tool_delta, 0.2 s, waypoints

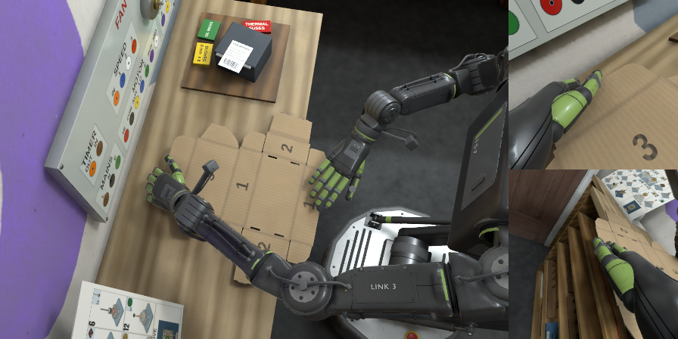R 231 1195 477, -13 98 -16, -61 -20 -77, 30, tips 55 104 74, 26 144 97, 4 153 102, -18 143 99, -40 122 85. L -173 1157 452, 15 92 35, 89 3 -46, 0, tips 64 -95 80, 23 -80 105, 5 -84 111, -13 -78 106, -32 -69 91. Base. Camera 1973, 1 92 39, 100 -1 0

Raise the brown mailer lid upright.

R475519498500498508500t500500500i500500500m500499501r500501499l500501501 L500500500500500500500t500500500i500500501m500500500r500500500l500500501 B500500500
